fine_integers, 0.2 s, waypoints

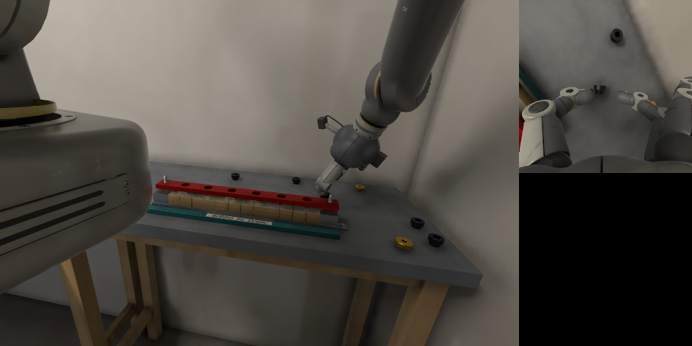R 612 -178 49, 35 36 -87, 93 -28 26, 34, tips 0 -30 158, 30 123 159, 0 28 160, -30 124 157. Base. Camera 15 -262 268, 85 41 -33, 45 -89 5
61175,-17843,4888,-23288,-18466,-7856,3431,0,-2983,15773,3034,12277,15878,0,2778,16046,-3034,12446,15707,0,0,0

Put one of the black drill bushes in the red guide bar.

61253,-17500,5005,-24700,-19329,-5513,3447,0,-3040,15779,3034,12504,15721,0,2815,16037,-3034,12360,15743,-1,0,2
